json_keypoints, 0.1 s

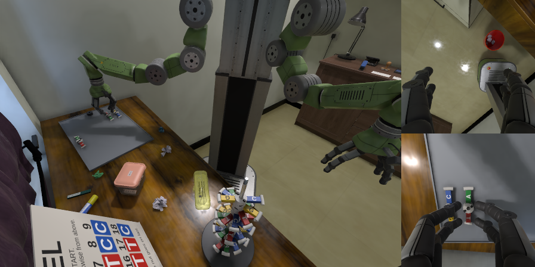R 165 -665 51, 0 0 -100, 88 -48 0, 23, tips 18 -19 147, 18 19 146, -18 19 146, -18 -20 147. L 358 389 157, 0 0 -100, 0 -100 0, 126, tips 18 74 147, 18 -74 147, -18 -74 147, -18 74 147. Base. Camera 840 27 579, -76 -19 -63, -27 96 3
{"right": {"points": [164.9, -665.0, 170.5, 146.1, -654.7, 50.6, 183.5, -675.1, 50.5], "thumb": [18.4, -19.2, 146.9], "index": [18.4, 19.4, 146.4], "middle": [-18.4, 19.3, 146.4], "ring": [-18.4, -19.7, 146.5]}, "left": {"points": [358.5, 388.5, 276.6, 358.3, 315.5, 156.6, 358.3, 461.6, 156.5], "thumb": [18.4, 74.0, 146.6], "index": [18.4, -74.1, 146.5], "middle": [-18.4, -74.1, 146.5], "ring": [-18.4, 74.1, 146.5]}, "base": [0.0, 0.0, 0.000]}

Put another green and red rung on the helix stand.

{"right": {"points": [166.0, -664.0, 163.7, 147.0, -653.2, 43.7, 184.5, -674.4, 43.6], "index": [18.4, 19.9, 147.2], "middle": [-18.4, 19.4, 146.3], "ring": [-18.4, -20.2, 147.3]}, "left": {"points": [358.5, 388.4, 276.6, 358.3, 315.4, 156.6, 358.3, 461.5, 156.6]}, "base": [0.2, 0.1, 0.000]}
